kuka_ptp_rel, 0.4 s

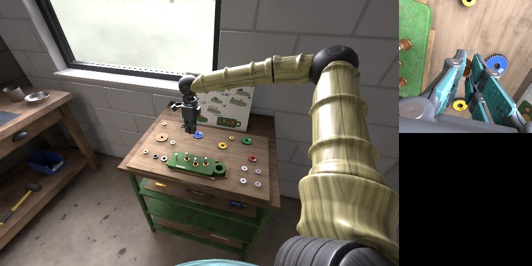R joints 117 53 52 102 103 72 -3, 749 -345 125, 1 0 -100, 70 -71 1, 11. Torso joints 677. Base. Head -29 40. Camera 125 -43 675, 67 -38 -64, -49 -87 0

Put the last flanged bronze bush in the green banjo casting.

PTP_REL {A1 1.35, A2 -2.75, A3 0.02, A4 9.26, A5 -1.15, A6 -1.99, A7 11.38}
GRIP(0.0)
